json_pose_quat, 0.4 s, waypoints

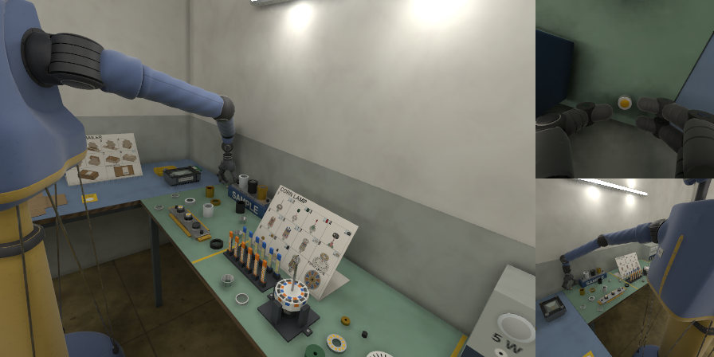R 846 -674 28, 4 -6 -100, 64 77 -2, 34, tips 0 -29 159, 15 27 161, -15 27 160. Base. Camera -833 -720 730, 93 -12 -36, -9 -99 10
{"arm": {"position": [0.846, -0.674, 0.028], "rotation": [0.028, 0.341, 0.939, -0.023], "gripper": 0.034, "thumb": [0.000, -0.029, 0.159], "index": [0.015, 0.027, 0.161], "middle": [-0.015, 0.027, 0.160]}, "base": [0.000, 0.000, 0.000]}

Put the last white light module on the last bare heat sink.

{"arm": {"position": [0.843, -0.674, 0.004]}}
